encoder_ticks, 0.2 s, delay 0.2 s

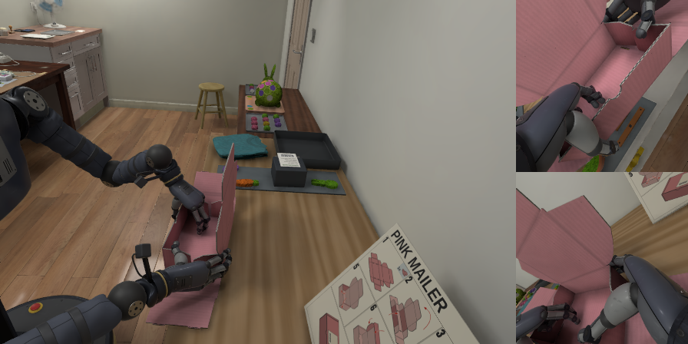R joints 46 45 -65 97 49 -5 96, 604 -60 847, 12 97 -20, 99 -13 -4, 96, tips 19 -19 119, 21 112 121, 4 114 121, -12 115 117, -28 109 99. L joints 33 19 -29 109 29 -89 12, 547 95 798, 1 -1 -100, -89 45 -1, 70, tips 15 -4 124, 24 -90 125, 6 -89 124, -9 -41 66, -21 -39 59. Torso joints 581. Base. Camera 670 -665 1428, 8 86 -50, 100 -4 8
2567,2564,1305,3147,2600,1987,3137,96,19,-19,119,21,112,121,4,114,121,-12,115,117,-28,109,99,2422,2262,1713,3283,2378,1040,2188,70,15,-4,124,24,-90,125,6,-89,124,-9,-41,66,-21,-39,59,581,0,0,2048

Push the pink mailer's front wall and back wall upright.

2563,2560,1301,3139,2594,1996,3129,96,5,-20,117,21,111,121,4,114,121,-13,115,117,-29,112,97,2483,2257,1731,3318,2419,935,2209,72,15,-4,124,24,-90,125,7,-90,126,-9,-41,65,-21,-39,59,581,0,0,2048
